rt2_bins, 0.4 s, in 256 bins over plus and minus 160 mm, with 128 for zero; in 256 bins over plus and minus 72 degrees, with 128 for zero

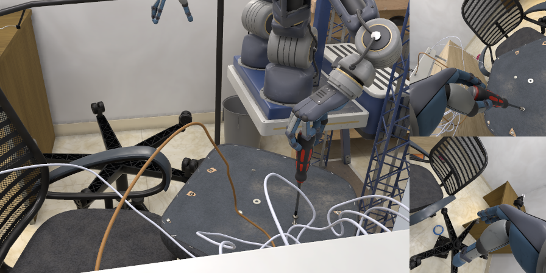R 521 7 951, 0 0 -100, 100 0 0, 81, tips 13 -10 103, 18 89 104, 3 90 105, -11 90 102. L 339 581 866, 4 2 -100, -99 -13 -4, 21, tips 13 -20 104, 21 -53 105, 6 -55 105, -8 -36 47. Camera 650 1224 1289, -16 -84 -51, -98 18 1

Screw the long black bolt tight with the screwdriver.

0 128 128 128 128 128 128 0 128 128 128 128 128 128 128 128 128 128 128 128 126 127 128 128 128 39 234 128 128 128 128 128 128 128 128 128 128 128 128
